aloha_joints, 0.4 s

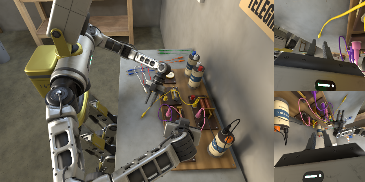R joints 83 75 -79 102 -55 60 -52, 465 -247 259, 26 70 -67, -94 34 -1, 24. L joints 42 24 -54 87 91 -89 102, 368 11 61, -42 -56 -71, 80 -60 0, 24. Torso joints 411. Base. Camera 291 -582 845, 1 66 -75, 100 -4 -2
[0.741, 0.411, -0.938, 1.518, 1.580, -1.546, 1.772, 0.21, 1.448, 1.309, -1.380, 1.782, -0.967, 1.055, -0.899, 0.22, 0.411, 0.000, 0.000, 0.000]

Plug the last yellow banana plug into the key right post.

[0.702, 0.374, -0.972, 1.520, 1.531, -1.495, 1.784, 0.21, 1.449, 1.308, -1.380, 1.781, -0.969, 1.056, -0.899, 0.22, 0.411, 0.000, 0.000, 0.000]
